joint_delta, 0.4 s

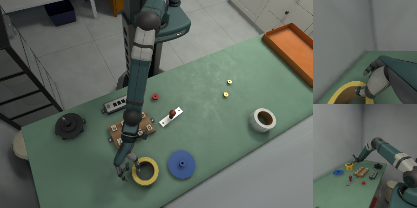R joints 34 62 71 -13 65, 749 -419 71, 78 13 -62, 17 -99 0, 25, tips 15 19 124, 15 75 125, 6 43 74. Torso joints 590. Camera 857 -433 890, -39 26 -88, 42 90 8

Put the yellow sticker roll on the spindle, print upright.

R494537460503501489t500507500i500492500m500501500
